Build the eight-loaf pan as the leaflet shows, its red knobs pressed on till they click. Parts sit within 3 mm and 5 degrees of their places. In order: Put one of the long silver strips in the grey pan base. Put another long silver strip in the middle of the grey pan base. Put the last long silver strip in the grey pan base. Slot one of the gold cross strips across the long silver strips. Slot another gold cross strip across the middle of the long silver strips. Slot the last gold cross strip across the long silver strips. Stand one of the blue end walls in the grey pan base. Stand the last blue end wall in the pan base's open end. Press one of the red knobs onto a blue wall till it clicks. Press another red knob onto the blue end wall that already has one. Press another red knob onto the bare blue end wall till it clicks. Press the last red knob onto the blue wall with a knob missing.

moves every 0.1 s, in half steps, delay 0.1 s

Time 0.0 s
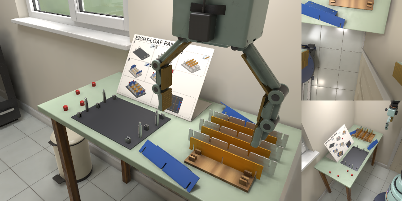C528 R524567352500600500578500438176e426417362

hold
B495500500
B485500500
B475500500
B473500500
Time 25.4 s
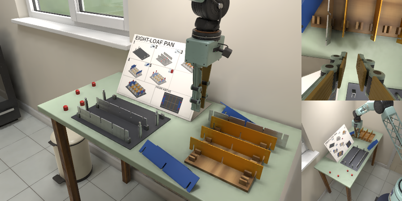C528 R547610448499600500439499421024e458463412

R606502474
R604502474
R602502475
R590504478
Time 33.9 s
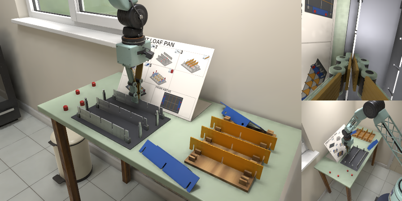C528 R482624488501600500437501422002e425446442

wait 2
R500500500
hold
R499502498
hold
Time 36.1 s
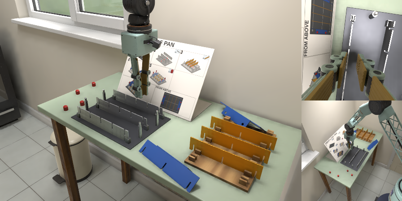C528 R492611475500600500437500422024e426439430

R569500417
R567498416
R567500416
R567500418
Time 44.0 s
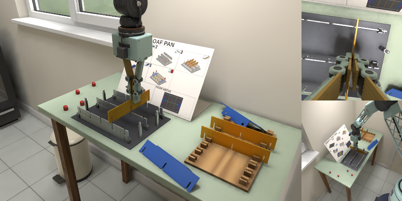C528 R482611464500600499578500437001e423433425

R501536498
R501538498
R500534500
R500530500
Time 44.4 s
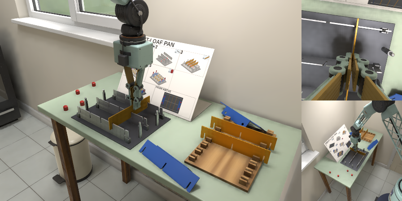C528 R482619463500600499578500437002e427438427

R500524500
R500516500
R500508500
hold
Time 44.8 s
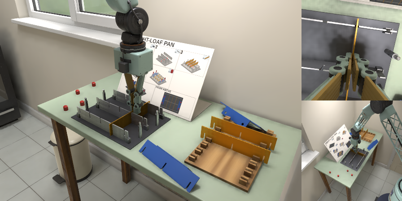C528 R482624463500600500578499437001e429440428

hold
hold
R500502500500500500518
hold
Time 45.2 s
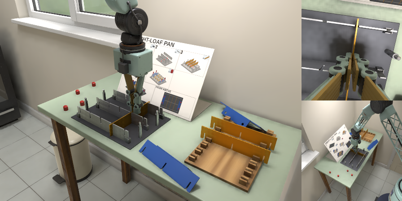C528 R482624463500600500578500437001e429440428

hold
hold
hold
hold
R502488499
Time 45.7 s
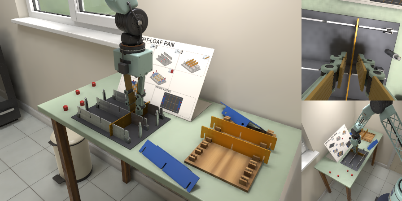C528 R482624463500600500578500437024e429440428

R505464497
R517448492500510500500
R534444482500524500500
R551458470499532502500
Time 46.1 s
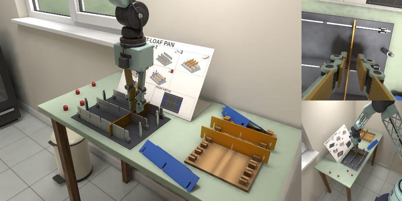C528 R485616462501600500574499433024e426435424

R564476461499534502500
R569492458500534500500
R571500459500536500500
R571498459499536498500
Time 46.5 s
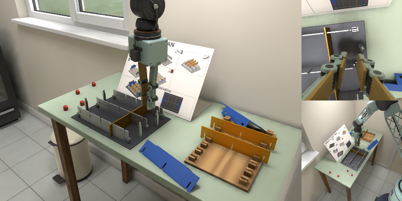C528 R501611453499600500551501414024e433437416

R569502458499534498500
R569500458499534498500
R571500457499534498500
R571500459499534498500
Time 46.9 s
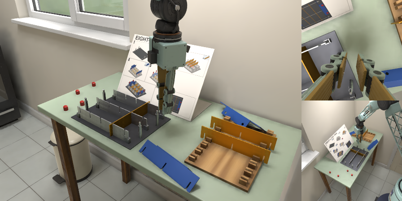C528 R515611444499600500530500405024e441442411

R569500458499534498500
R569500458499534496500
R571502459499534496500
R571500459501536498500
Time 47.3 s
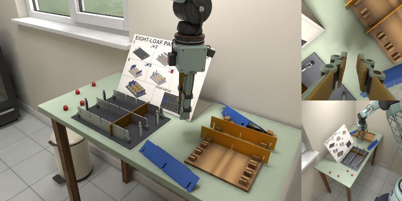C528 R530611435499600500504500400024e449448405

R571500459501534498500
R569500458499534496500
R569498458499534496500
R571500459499534498500
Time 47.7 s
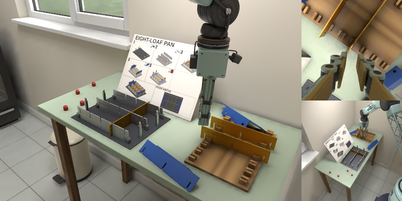C528 R545610426499600500477500403024e457456399

R571500459499534498500
R568500460499534496500
R568500460499534496500
R561502464501530498500
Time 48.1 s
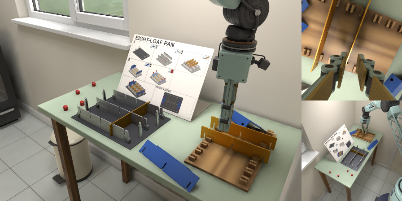C528 R561610417499600500452499412024e465465394

R546502473501522498500
R527500482499514496500
R512498495
R502500501
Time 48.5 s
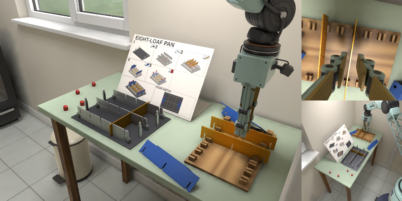C528 R570610411499600500439500421024e468469391

hold
hold
R500518500
R500538500
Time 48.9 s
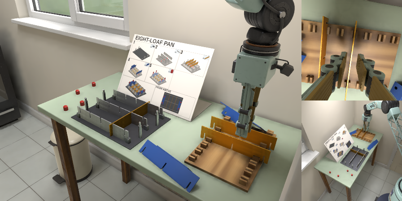C528 R570610412500600500439500420024e468470391

R500548500
R499544502
R499534502
R500528500
